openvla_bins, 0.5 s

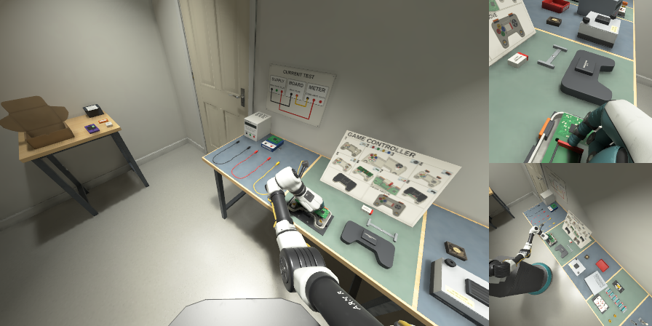R 310 189 749, 28 49 82, 74 44 -51, 30, tips 15 16 125, 15 77 125, 7 45 63, -10 42 56, -22 42 51. Base. Camera 691, 0 -76 -66

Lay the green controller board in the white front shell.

129 130 130 130 129 127 39 128 128 128 128 128 128 128 128 128 128 128 128 128 128 128 128 128 128
